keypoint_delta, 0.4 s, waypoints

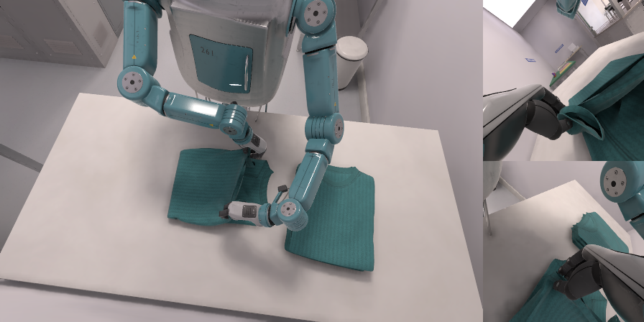R 32 761 362, -27 96 5, 94 28 -18, 0, tips 17 40 123, 22 55 125, 5 54 124. L -26 761 142, -37 93 3, 92 37 -8, 1, tips 16 -41 122, 21 -57 125, 4 -57 125. Base. Camera 860, 1 92 40, 100 -1 0

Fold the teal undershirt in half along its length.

R513513498t502526488i497483492m500492496 L513512499495498499503501499t503478490i499519492m500508496 B500500500
